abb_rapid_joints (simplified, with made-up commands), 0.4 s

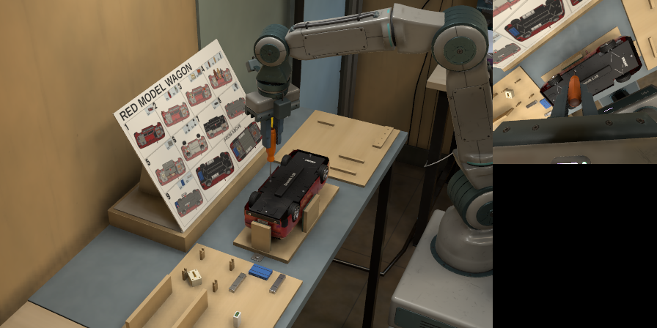R joints -35 11 -21 94 4 75 41, 495 137 214, 1 0 -100, -46 -89 -1, 17. Torso joints 368. Camera -48 1219 983, 40 -72 -57, -88 -48 -2
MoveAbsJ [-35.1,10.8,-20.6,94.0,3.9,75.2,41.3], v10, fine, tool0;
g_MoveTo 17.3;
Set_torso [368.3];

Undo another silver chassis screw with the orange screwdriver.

MoveAbsJ [-29.2,10.4,-13.7,94.2,2.4,75.0,-14.6], v80, fine, tool0;
g_MoveTo 0.4;
